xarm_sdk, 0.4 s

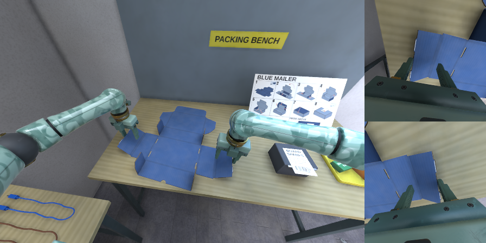R 469 -117 915, 1 6 -100, -12 -99 -6, 61. L 521 333 916, 0 -4 -100, -12 -99 4, 61. Base. Head 9 43. Camera 138 14 1407, 72 12 -68, 16 -99 0
right.set_servo_cartesian([469.0, -116.5, 914.7, -176.8, -0.4, -6.8])
right.set_gripper_position(472)
left.set_servo_cartesian([521.3, 333.4, 916.5, 177.9, -0.5, -6.6])
left.set_gripper_position(472)
base.move(0.0, 0.0, 0.0)
head.move(9.4, 42.8)

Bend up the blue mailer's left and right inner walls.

right.set_servo_cartesian([466.0, -138.5, 878.4, -174.4, -0.2, -6.9])
right.set_gripper_position(467)
left.set_servo_cartesian([524.6, 354.9, 878.1, 175.3, -0.7, -6.8])
left.set_gripper_position(466)
base.move(-0.1, 0.0, 0.0)
